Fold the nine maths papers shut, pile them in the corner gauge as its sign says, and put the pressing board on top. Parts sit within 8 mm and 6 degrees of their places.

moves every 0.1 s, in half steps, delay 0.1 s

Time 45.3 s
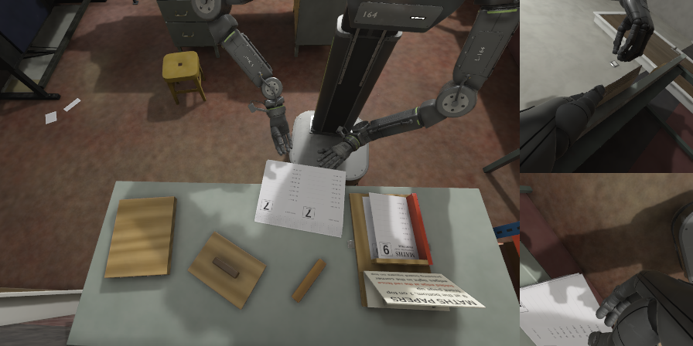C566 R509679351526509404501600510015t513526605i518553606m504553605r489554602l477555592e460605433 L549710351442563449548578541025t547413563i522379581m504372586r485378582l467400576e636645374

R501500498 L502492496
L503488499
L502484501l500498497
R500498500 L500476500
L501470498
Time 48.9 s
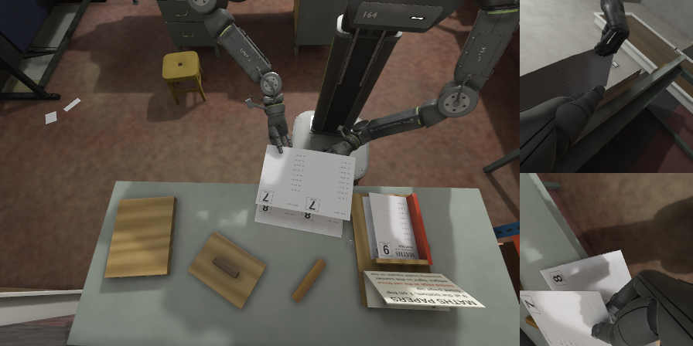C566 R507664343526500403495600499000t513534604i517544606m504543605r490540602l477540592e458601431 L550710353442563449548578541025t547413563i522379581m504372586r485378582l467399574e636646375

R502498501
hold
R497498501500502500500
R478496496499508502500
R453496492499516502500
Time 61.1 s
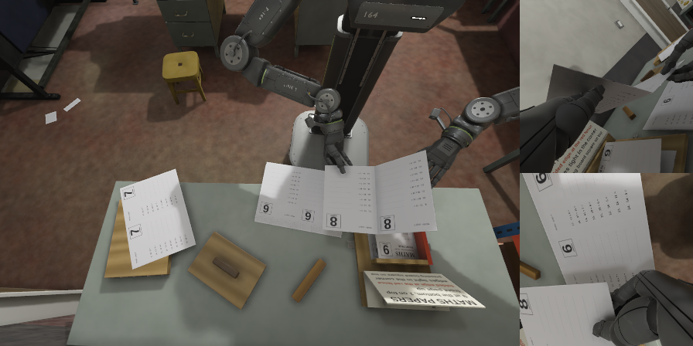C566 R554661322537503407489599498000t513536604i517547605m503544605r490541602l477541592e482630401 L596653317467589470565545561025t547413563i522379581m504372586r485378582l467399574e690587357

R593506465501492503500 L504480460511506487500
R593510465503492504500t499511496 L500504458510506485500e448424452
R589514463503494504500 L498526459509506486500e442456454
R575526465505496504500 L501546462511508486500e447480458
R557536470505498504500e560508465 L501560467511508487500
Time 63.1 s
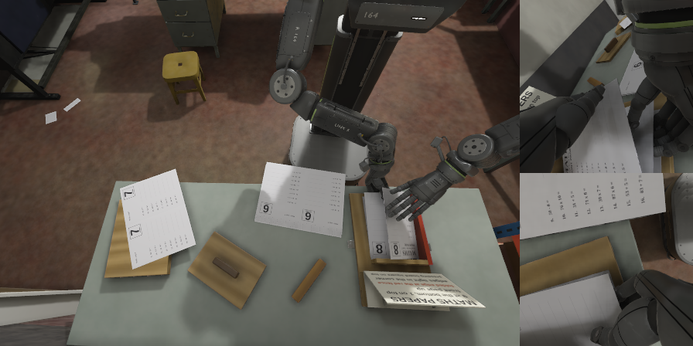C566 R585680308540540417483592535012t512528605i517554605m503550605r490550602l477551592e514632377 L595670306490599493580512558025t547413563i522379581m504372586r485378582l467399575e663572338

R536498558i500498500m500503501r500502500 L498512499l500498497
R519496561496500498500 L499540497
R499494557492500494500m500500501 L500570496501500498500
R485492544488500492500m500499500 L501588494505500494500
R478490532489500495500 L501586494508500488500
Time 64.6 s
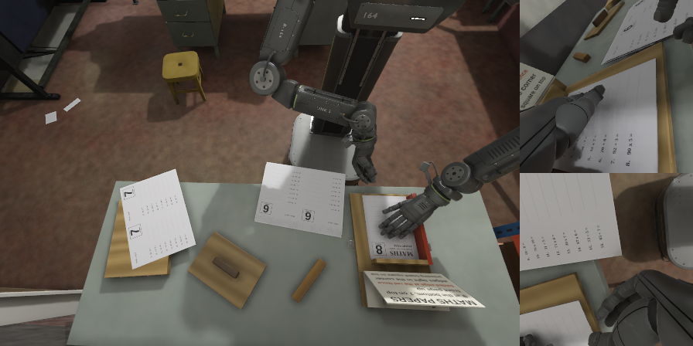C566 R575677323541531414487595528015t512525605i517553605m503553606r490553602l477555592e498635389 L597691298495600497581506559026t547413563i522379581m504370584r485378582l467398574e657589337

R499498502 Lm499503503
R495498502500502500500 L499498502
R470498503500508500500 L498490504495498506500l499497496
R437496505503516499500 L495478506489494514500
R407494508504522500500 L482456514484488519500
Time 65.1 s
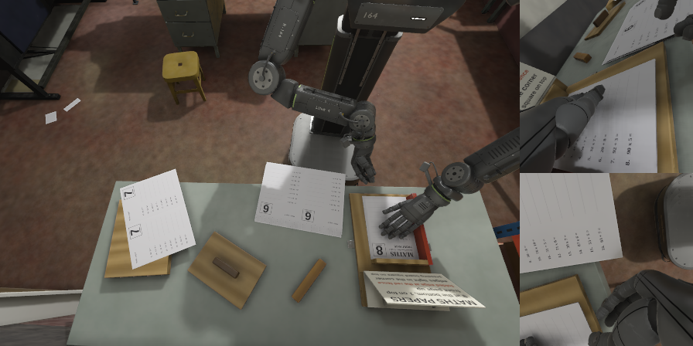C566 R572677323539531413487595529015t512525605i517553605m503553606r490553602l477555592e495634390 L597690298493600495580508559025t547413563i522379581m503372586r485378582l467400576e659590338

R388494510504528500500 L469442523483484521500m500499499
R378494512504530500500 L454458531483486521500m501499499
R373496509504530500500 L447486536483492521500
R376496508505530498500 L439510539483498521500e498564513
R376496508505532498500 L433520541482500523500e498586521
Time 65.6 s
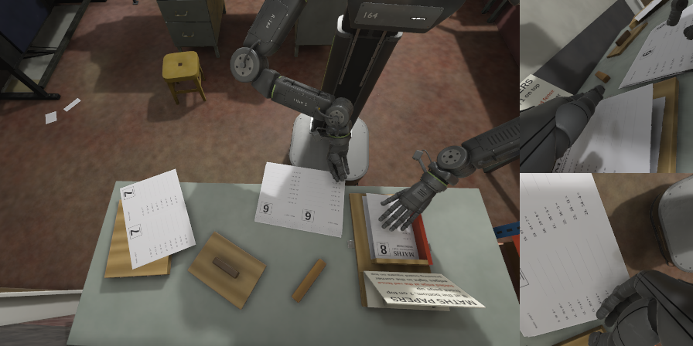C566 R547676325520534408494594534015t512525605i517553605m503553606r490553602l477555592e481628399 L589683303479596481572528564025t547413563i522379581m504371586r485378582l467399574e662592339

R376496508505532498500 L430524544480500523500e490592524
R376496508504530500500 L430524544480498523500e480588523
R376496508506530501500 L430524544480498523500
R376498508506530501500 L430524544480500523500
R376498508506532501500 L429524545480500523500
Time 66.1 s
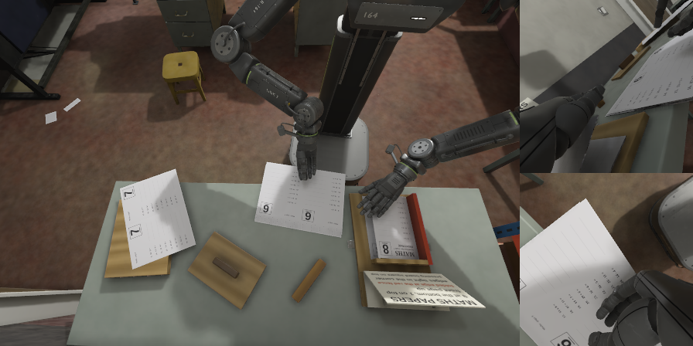C566 R519675326499539408504592538015t512525605i517553605m503553606r490553602l477555592e469619409 L573688312464588468565548559025t547413563i522379581m504371586r485378582l467399574e657611344

R378498509504532500500 L429524545480500523500
R378498509504532500500 L432522543481498522500
R378498509504532500500 L436522540481498520500e439558528
R378498512507534499500 L448518533485500517500l500501500
R378498512507536499500 L461512525487500514500
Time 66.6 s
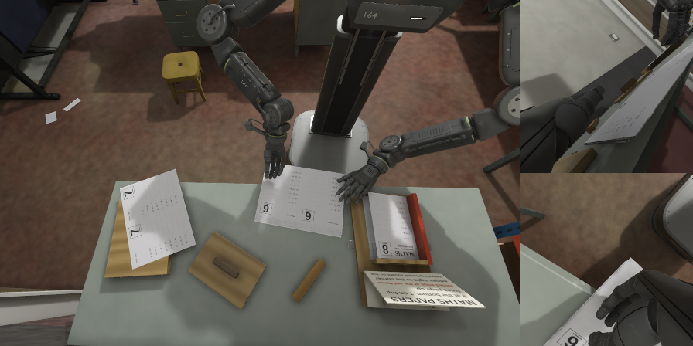C566 R491676328478542412514591540015t512525605i517553605m503553606r490553602l477555592e463610416 L557693320451575456556566551025t547413563i522379581m504371586r485378582l467398574e645625350

R378500514507538499500 L480506515
R379500516506538501500 L492502507l500497496
R379502515506538501500
R380504513507536499500
R379506510507534499500
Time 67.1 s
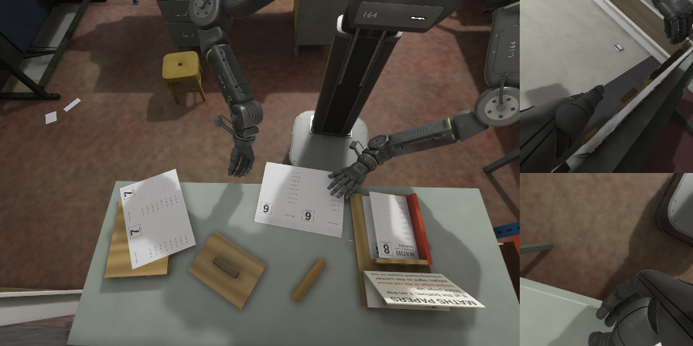C566 R463676332455547424526588539015t512525605i517553605m503553606r490553602l477555592e460605419 L553694322448571452553571548025t547413563i522379581m504371586r485378582l467399575e642627352

R378506507504530500500
R382508500504524500500 Ll499498497
R390510493502516501500
R408516488502510501500
R429520485
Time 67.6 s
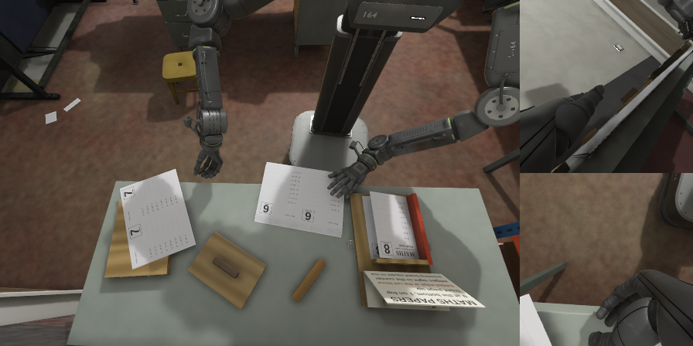C566 R436679332442550435534587537015t512525605i517553605m503553606r490553602l477555592e460605415 L553694322448571453553570548025t547413563i522379581m504371586r485378582l467399574e642627352

R451520487
R469518490
R486512493
hold
R500500500
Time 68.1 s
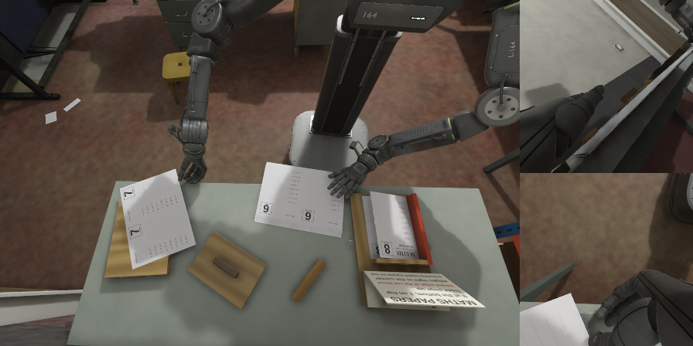C566 R427683329441550436534587537015t512525605i517553605m503553606r490553602l477555592e463608411 L553694322448571453553570548025t547413563i522379581m504371586r485378582l467399574e643627352

hold
hold
R483496494
R464496487
R455496483
R460496485499500502500 Ll500501500
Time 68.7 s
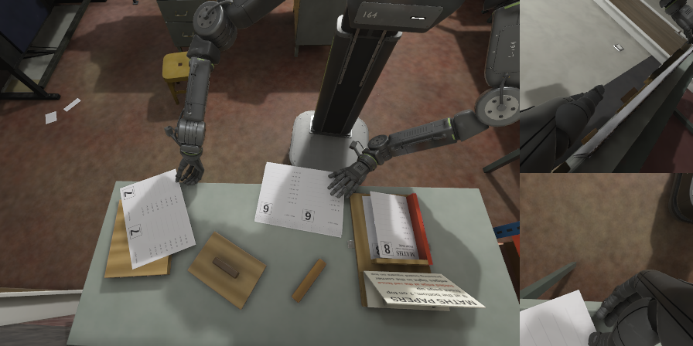C566 R423683328441550436534587537015t512525605i517553605m503553606r490553602l477555592e464609407 L553694322448571453553570548025t547413563i522379581m504371586r485378582l467398574e643627352

R475492492488500512500
R489488499476500522500t500504500i500498500m500497500r500497500l500496500
R500484504470500530500t500506500i500495500m500494500r500495500l500494500 L501498503l499497496
R505482504467500531500t500506500r500495500l500494500
R505482503468500529500t500506500i500495500m500494500r500495500l500494500
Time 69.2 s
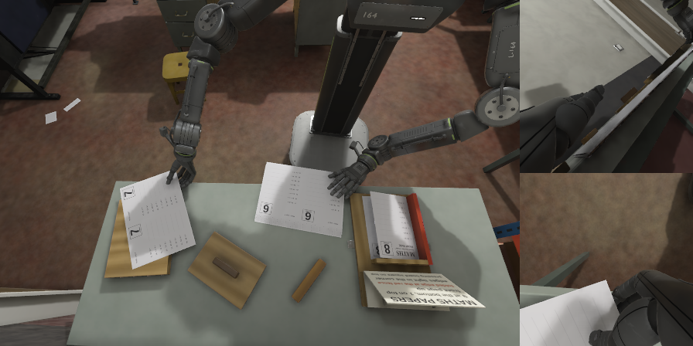C566 R418681326436534431522594525007t512529605i517550605m503549606r490550602l477551592e463610412 L553694322448571453553570548025t547413563i522379581m504371586r485378582l467400576e642627352

R505482503469500527500t500506500i500495500m500494500r500495500l500494500
R506484501474498521500t500505499i500495500r500495500
R504482502480498517500i500499500m500499499r500493500l500495500
R504478502485500513500t501508497i500497498m500498498 Ll500498497
R504468502488500510500t501512495i500496497m501497498
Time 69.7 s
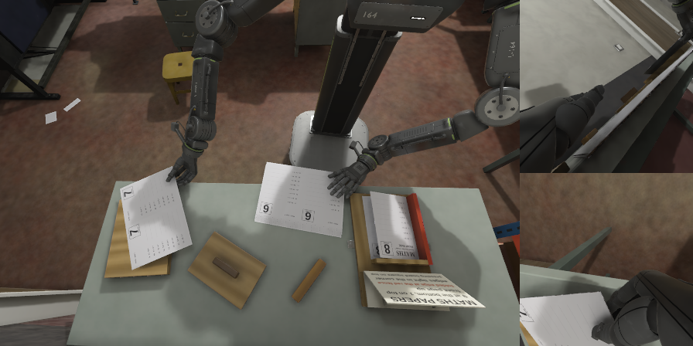C566 R418677326433509427506600506000t512534605i518545606m503544606r489542603l476543592e463612417 L553694322448571453553570548025t547413563i522379581m504371586r485378582l467399574e642627352

R513456506491500509500t501513495i500494497r500498499
R523444511492498507500r500498499
R552444516495494506500i499493498
R578448518497488505500
R599462515498478504500r501498499
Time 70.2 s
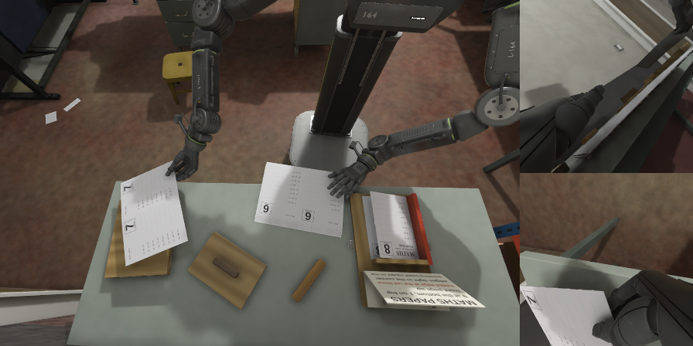C566 R424667328434500425500600501000t513535604i518546605m504544605r489541603l477542592e460607424 L553694322448571453553570548025t547413563i522379581m504371586r485378582l467399574e642627352

R608472511498468504500
R608482506501460503500
R606488503501456503500
R604492502501456503500
R606496503501456503500
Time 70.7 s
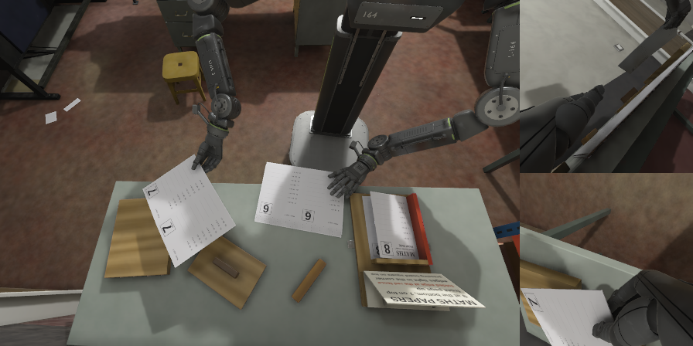C566 R447662329455499411498600500000t513535604i517545605m504544605r490540602l477542592e458601429 L553694322448571453553570548025t547413563i522379581m504371586r485378582l467398574e642627352

R609496504501456503500
R614498504499456502500
R617498506499456502500 Ll500501500
R618500504501456503500
R618498504501456503500
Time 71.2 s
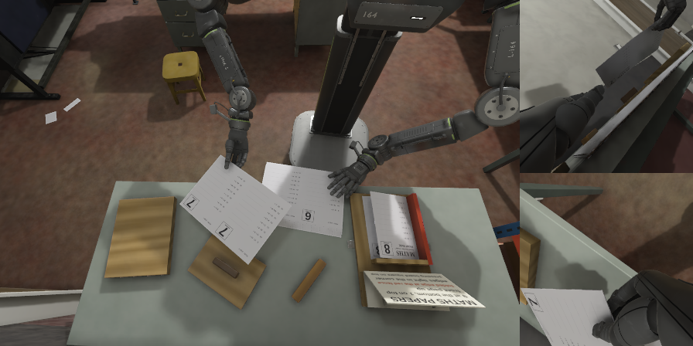C566 R472662329486499401497600500000t513535604i517545605m504544605r490540602l477542592e458601431 L553694322448571453553570548025t547413563i522379581m504371586r485378582l467400575e642627352

R616498503501456503500 Ll499497496
R611498505499458502500
R602498505499462502500
R588498503500468500500
R570498503502474501500
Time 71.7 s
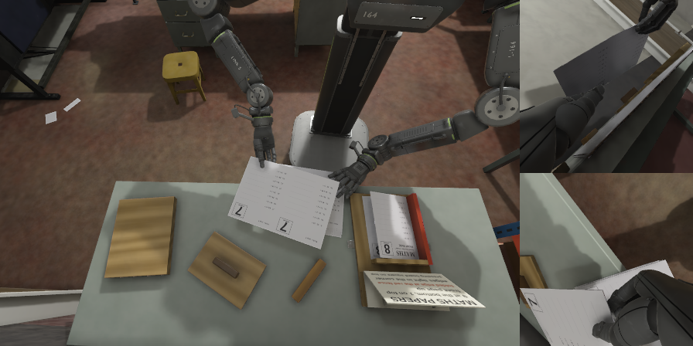C566 R497662330516499401495600499000t513535604i517545605m504544605r490540602l477542592e459604428 L553694322448571453553570548025t547413563i522379581m504371586r485378582l467399575e642627352

R546498502
R523498502500492500500 Ll500498497
hold
hold
hold
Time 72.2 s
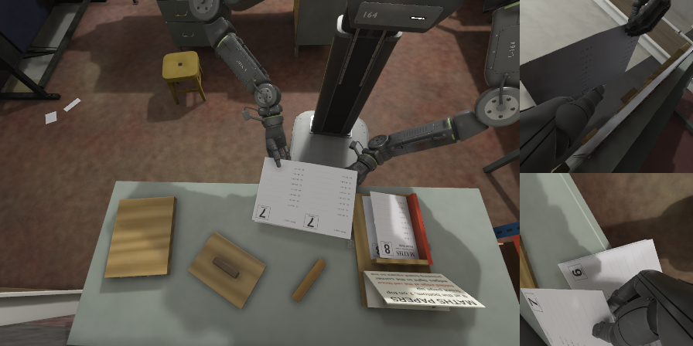C566 R505661330525500403495600499000t513535604i517545605m504544605r490540602l477542592e459605427 L553694322448571453553570548025t547413563i522379581m504371586r485378582l467399574e642627352

R517496497499498502500 L521476499504500497500
R535494493501496503500 L540450495508498493500
R557490488501496503500 L567430490510498489500e579436470
R575488483501494503500 L584424488512498488500e591424473
R587488480501494503500 L596422485512498488500e600414482
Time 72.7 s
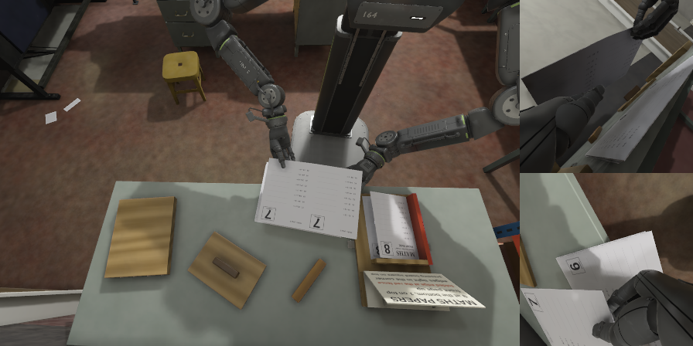C566 R511661328527501404494600499000t513535604i517545605m504544605r490540602l477542592e461609423 L561686321452575455555566551025t547413563i522379581m504371586r485378582l467399574e654618348

R595490479501492503500 L604422482512498488500e605410494
R597490478501492503500 L609420482510500489500e606406505
R600492478501492503500t500511496i500493497r500498499 L607418481510500489500
R598494477500492504500 L596412480511500487500
R600496478500492504500 L582408478512500488500l500501500
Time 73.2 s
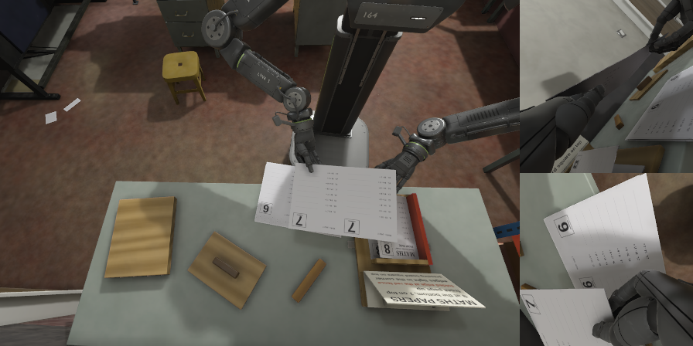C566 R532659323533502405492600499000t513535604i518545605m504543605r489540602l477542592e469620412 L583669317459583461560556557025t547413563i522379581m504371586r485378582l467398574e677598349

R597498478501492503500 L564410478512500488500
R597500478501492503500 L549416477512500488500l499498497
R598502481501492503500 L535428479512502488500
R598504481501492503500e571540450 L522442482511504487500
R598506481501492503500e574538454 L511464481511506487500
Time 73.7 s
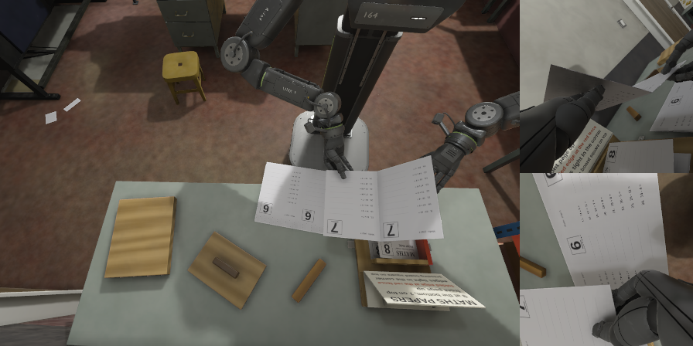C566 R553659318538503408489599499000t513536604i518546605m504543605r489540602l477542592e483630399 L596652312467589470565545561025t547413563i522379581m504371586r485378582l467399574e687579353

R596510480501492503500 L505484480511506487500l500498497e477446482
R595514478500492504500 L502510479511506487500e467458473
R590520475501492503500t499510496i499492497m499499499r501498499 L501530476511506487500e459478469
R574530476503494504500 L499552475511508486500e459502469
R554544480505498504500 L499568475511508486500e458522468
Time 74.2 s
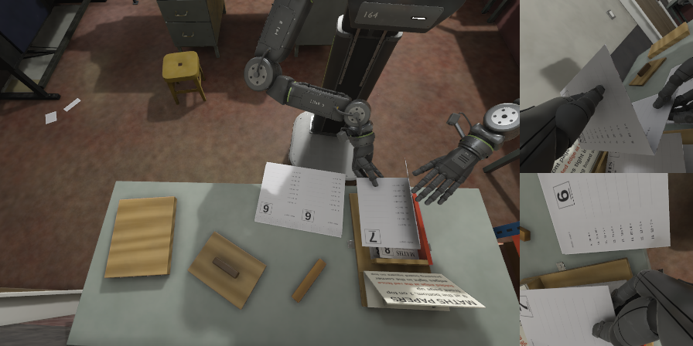C566 R574662312543505410487599499000t513536604i518546605m503543605r490540602l477542592e499636390 L597652308474594479572533561025t547413563i522379581m504371586r485378582l467399574e680572348

R532546484505500503500 L492572480511508487500e452524466
R517546488505500503500 L485568490509508486500e448518466
R507546490507500504500 L481552502510506485500e433496463
R504546491509500504500e520504487 L485534508511504483500e430476466
R503538490513500506500e519496485 L489518508510504485500e442470474
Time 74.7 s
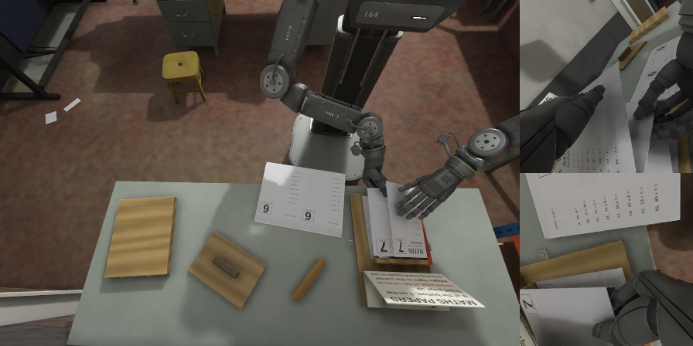C566 R581673309543510410484599503000t513535604i518546605m503543605r490540602l477542592e507638387 L595667305483598488578520559025t547413563i522379581m504371586r485378582l467398574e668574341

R504526493514500507500t499508497i500494498m500499500r500499499 L495512506507504490500l500501500e460482483
R504516495516500508500t500503499i500498499m501500500r500499500 L497512505504502495500
R505508494521500508500t500499500i500501500m500501500r500501500l500501500 Ll499498497
R505506494525502503500t500499500i500502500m500502500r500501500l500502500 L500506500501500498500
R505506494530504499500t500498500i500502500m499502500r500502500l500503500 L500504500
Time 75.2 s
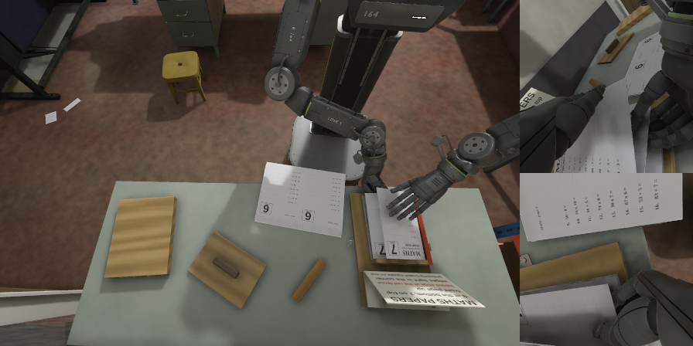C566 R582679308543523412479597515000t513534604i518547605m503544605r490541602l477542592e510636383 L595669306489599493580513558025t547413563i522379581m504371586r485378582l467400575e663572338

R505506498531506495500t500498500i500502500m500503500r500502500l500503500 L501504503
R510504503529506494500t500494500i500505500m500506500r500507500l500507500 L500502504l500498497
R521502517523504498500t500493500i500506500m500507500r500508500l500509500 L501502503
R532500529517502502500i500504500m500508501r500507500 L499504502
R540500546i500501500m500508501r500506500l500506500 L498506499501498498500
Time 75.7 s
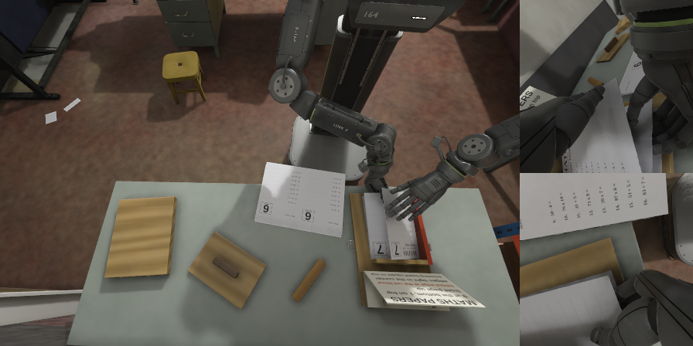C566 R584680308540539417482592535010t513528604i518553605m503548604r490548602l477551592e514634379 L595670306489599493580513558025t547413563i522379581m504371586r485378582l467399574e663572338

R538498559m501507502 L498512499
R521496562496500498500m500503501 L499538497
R499492557491500496500m500499500 L500568496501500498500
R483490543487500494500 L501586494504500493500
R478490532489500495500m500498500 L501584494507500490500
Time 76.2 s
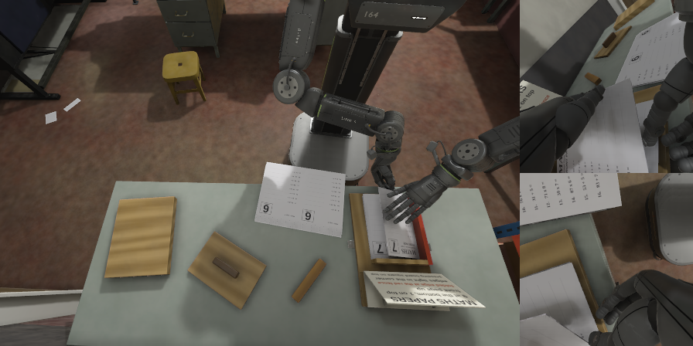C566 R589680320540539417483592535015t513526604i518553605m503555605r490553602l477555592e513637384 L595679305491599494580511559025t547413563i522379581m504371586r485378582l467398574e660581337

R472490522491500496500 L507566495507500490500l500501500
R467492517493500496500m500499500 L513542495l500498498
R461492512493500496500 L513520491
R455492505495500497500e459498520 L511506483
R449492500496500498500 L506502474l500500499
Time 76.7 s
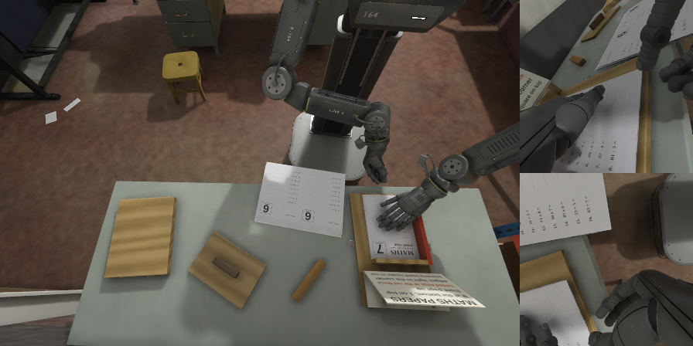C566 R582678324541532415486595529014t513526604i518553605m503553605r490553602l477555592e504637388 L597690303496600497581505559026t547413563i522379581m505370585r485378582l467397572e657588337

R449494495 L504500469m498501501l500500499e488506497
R462496495498500499500 L502500479m498501502e488502497
hold
Lm498502502
R499498502 L500498500m498501501
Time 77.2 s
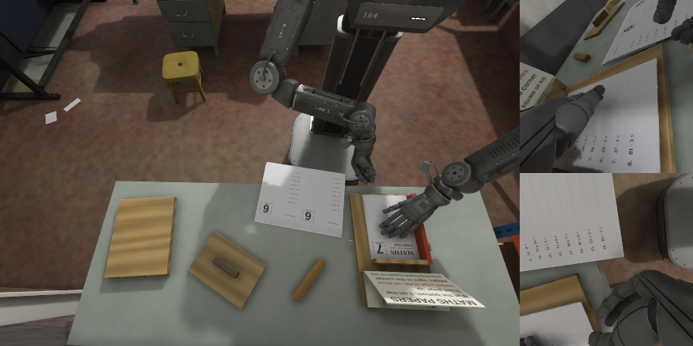C566 R574677323542531414486595528014t513526604i518553605m503553605r490553602l477555592e498636390 L598690298495600497581505559026t547413563i522379581m505370584r485378582l467397571e656588337

L500500500m497501501
Lm497502502
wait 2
Lm499503503
R499500502
hold
Lm499503504
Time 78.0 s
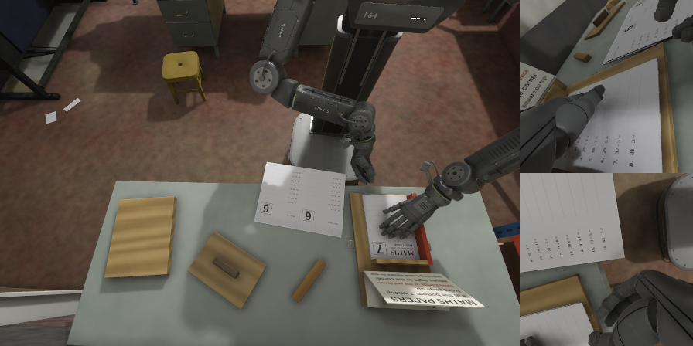C566 R574677323542531414486595528014t513526604i518553605m503553605r490553602l477555592e498636391 L598690298495600497581505559026t547413563i522379581m503370585r485378582l467397571e656588337

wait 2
L500500496
L501500489
L499500484m499503503
L499500484
L499500488m498503503
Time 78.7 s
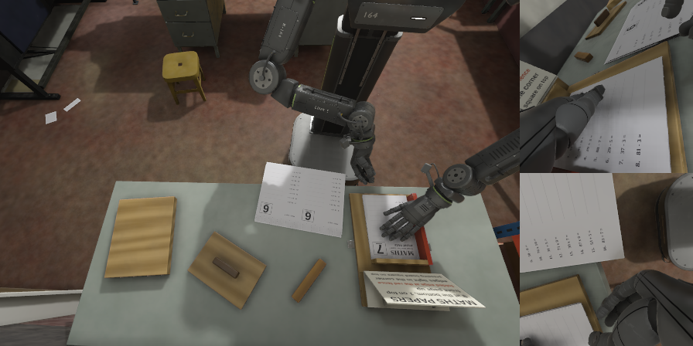C566 R574677323542531414486595528014t513526604i518553605m503553605r490553602l477555592e498636391 L597690296495600497581506559025t547413563i522379581m505371586r485378582l467397571e656589337

hold
hold
hold
L500492500m497502502
L501482503m496502502
L508476520496492503500
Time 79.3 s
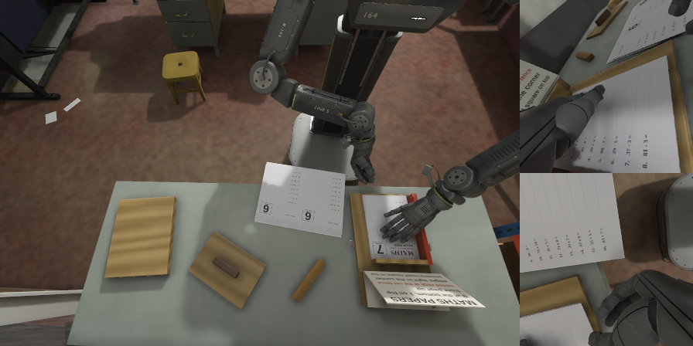C566 R574677323542531414486595528014t513526604i518553605m503553605r490553602l477555592e498636391 L598689295495600497581506559025t547413563i522379581m503373587r485378582l467397571e656588337

L516474539492486507500m500499500
L525474554490482511500m502498498
L524476561489482513500
L518486564494488508500m501498497
L510494571m501498497e533500514
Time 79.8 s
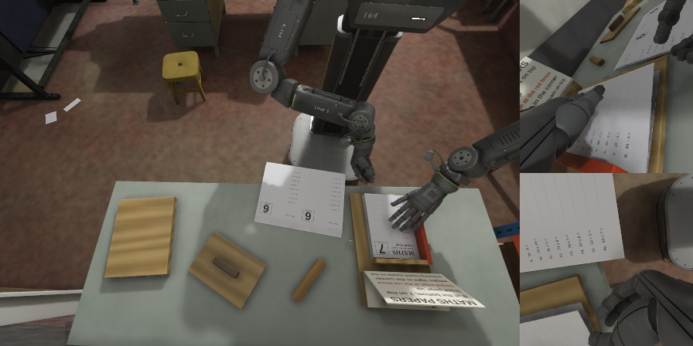C566 R574677323542531414486595528014t513526604i518553605m503553605r490553602l477555592e498636391 L602684306489599490573515567025t547413563i522379581m503373588r485378582l467397571e664583339

L503498586499498502500e532510516
L501500603e533518518
L502500610m500498497e537520520
L504504606e536528522
L502522579e531546524
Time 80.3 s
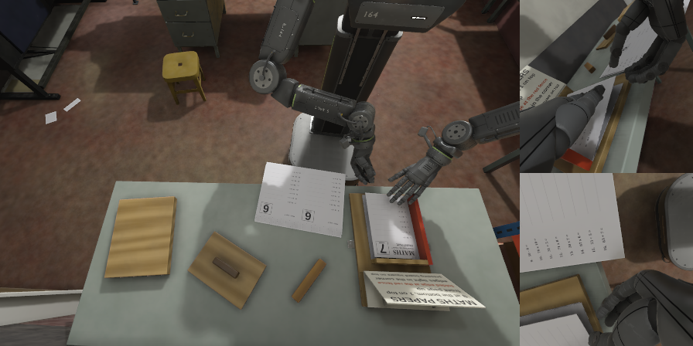C566 R574677323542531414486595528014t513526604i518553605m503553605r490553602l477555592e498636391 L603684326489599489572516568024t547413563i522379581m504373589r485378582l467397571e672586343

R499498502 L500538547e522556524
L499546520e515558523
L499540506e512550521
L501526498e510534516
L499510493e508518511
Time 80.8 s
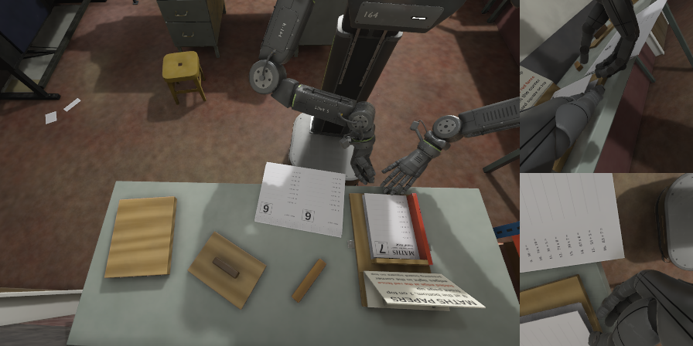C566 R574677323542531414486595528014t513526604i518553605m503553605r490553602l477555592e498636391 L603692332489599489572516568024t547413563i522379581m504373589r485378582l467397571e675597347

L498502490500500500500e505506504
L500498491
L499494502
L500490513m499498497
L501492516m499497496
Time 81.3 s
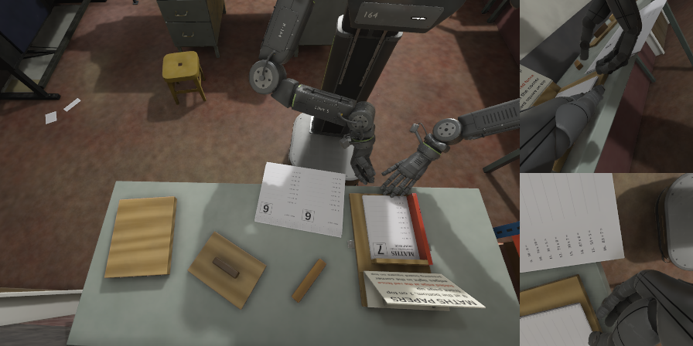C566 R574677323541531414486595528014t513526604i518553605m503553605r490553602l477555592e498636391 L603692331489599489572516568025t547413563i522379581m504373588r485378582l467397571e676598348

L501494512m500497497
hold
Lm500498497
Lm500498498
Lm500501500
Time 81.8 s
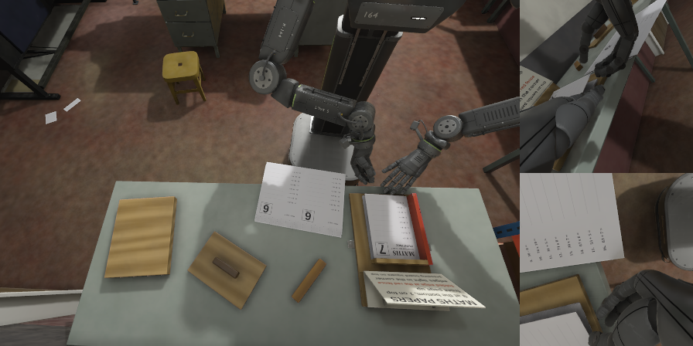C566 R574677323542531414486595528014t513526604i518553605m503553605r490553602l477555592e498636391 L603691332489599489572515568026t547413563i522379581m504370585r485378582l467397571e677598348

Lm500501501
L496500503m500501501
hold
hold
hold
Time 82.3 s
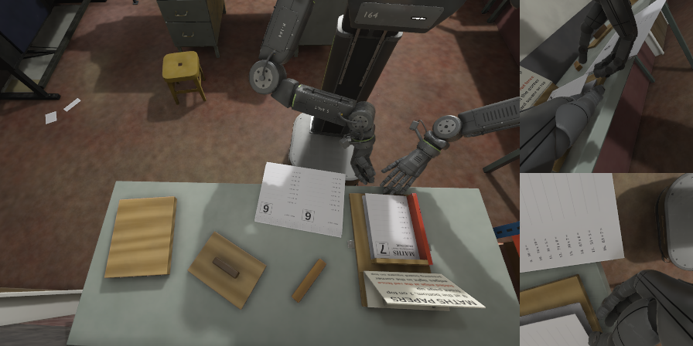C566 R574677323542531414486595528014t513526604i518553605m503553605r490553602l477555592e498636391 L602692333489599489572515568025t547413563i522379581m504371586r485378582l467397571e676598348

R475500524495506497500 L506484496501512498500
R447500545487510494500 L510468494501520498500
R418502567482516491500 L496448503496512505500
R401502574481518489500 L473438518489496513500
R390502575481518489500 L443452535487490518500
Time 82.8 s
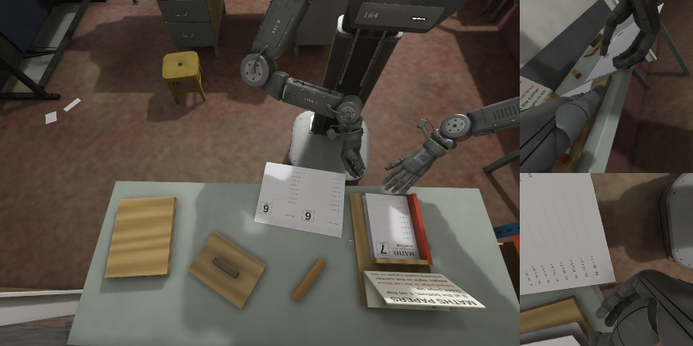C566 R562677332536522409493598521014t513526604i518553605m503553605r490553602l477555592e488636403 L602684333486598488576519563025t547413563i522379581m504371586r485378582l467397571e679593349

R384500570482518491500 L420476546487494518500e477556502
R381500562484514492500 L403498553485498517500e457578497
R378502554487512494500 L398508555485500517500e441588498
R375502546491508496500 L395512556484500519500e428588498
R373502541 L396518554483500521500
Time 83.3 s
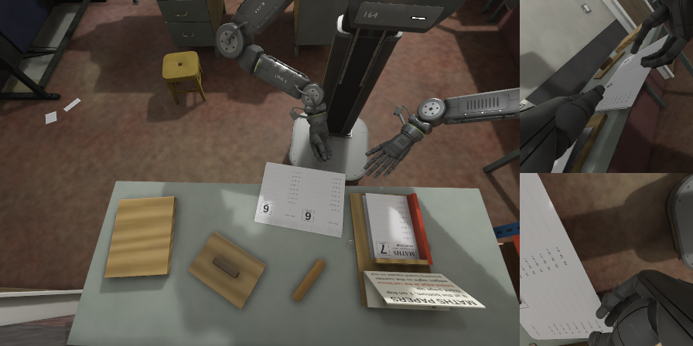C566 R536677345527510404500599511014t513526604i518553605m503553605r490553602l477555592e470624424 L582682343474594477571535562025t547413563i522379581m504371586r485378582l467397571e670608348

R379504530 L397526552481500522500
R389506522498502499500 L399532548480500523500
R407508513 L403542544476500526500
R425508508 L410552538474500530500
R447506503 L424562528473500532500
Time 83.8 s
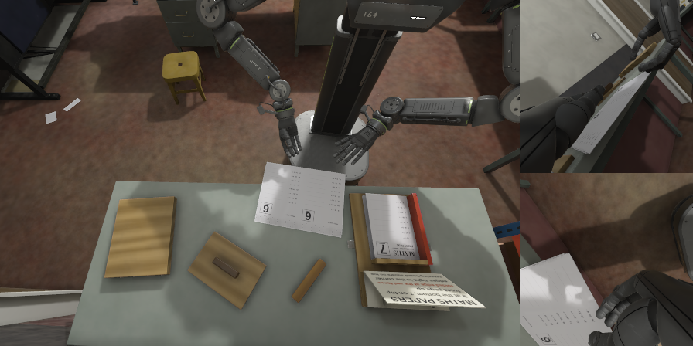C566 R513679349526509404501600509014t513526604i518553605m503553605r490553602l477555592e461609433 L559690352458583463562556554025t547413563i522379581m504371586r485378582l467397571e652628355

R466504501 L440572518474500530500e430580570
R482502500 L462580506476500526500e438570572
L479582498481500522500e448562575
L492574494485502517500e458548568
L498560495490502511500e467536559
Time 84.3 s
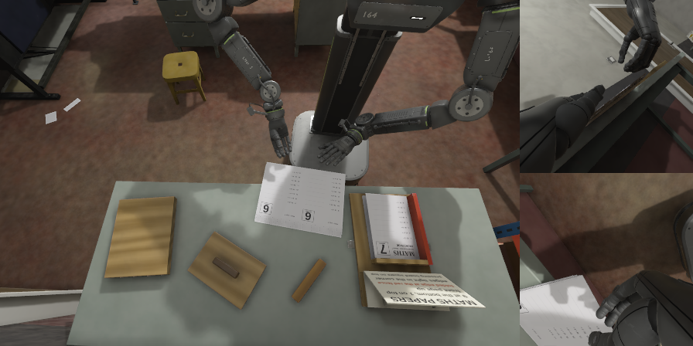C566 R508679349526509404501600509014t513526604i518553605m503553605r490553602l477555592e460607433 L549706353443566450549575544025t547413563i522379581m504371586r485378582l467397571e638643370

R504498502 L502536496
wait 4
L502500501
hold
hold
R504498502
hold
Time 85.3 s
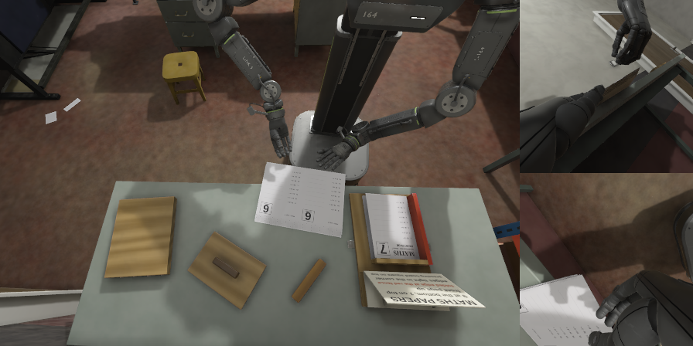C566 R508679349525509404501600509014t513526604i518553605m503553605r490553602l477555592e460607433 L549711352442564449548577542025t547413563i522379581m504371586r485378582l467397571e636646375

hold
R502498501
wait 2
L502498492
R500498500 L501498485
R501498498 L500498482
R501498498 L498498486
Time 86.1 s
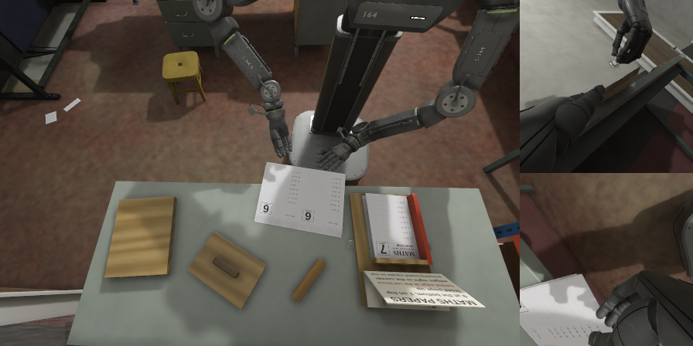C566 R508679349525509404501600509014t513526604i518553605m503553605r490553602l477555592e460607433 L549711351442564449548577542025t547413563i522379581m504371586r485378582l467397571e635645374

R501498498 L500494491
L500490496
R500498500 L501486498
R500498500 L503484499
L503478499
